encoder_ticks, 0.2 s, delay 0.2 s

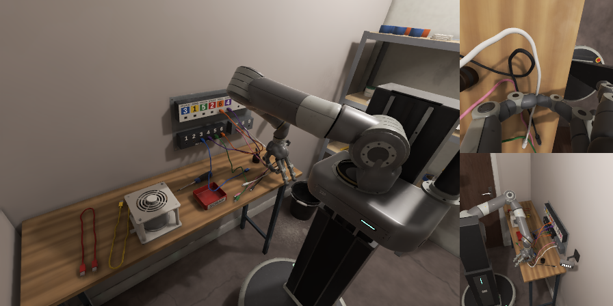R joints 63 78 -57 113 -73 -65 -67, -110 -428 860, 0 3 -100, -5 100 3, 0, tips 0 -11 159, 30 115 165, 0 8 162, -30 116 164. Torso joints 918. Base. Camera 655 163 1562, -52 -66 -55, -81 58 7
2762,2938,1399,3335,1220,1311,1283,0,0,-11,159,30,115,165,0,8,162,-30,116,164,918,0,0,2048

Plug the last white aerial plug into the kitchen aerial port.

2759,2930,1407,3350,1241,1319,1276,0,0,9,143,30,102,173,0,-25,134,-30,104,172,918,0,0,2048
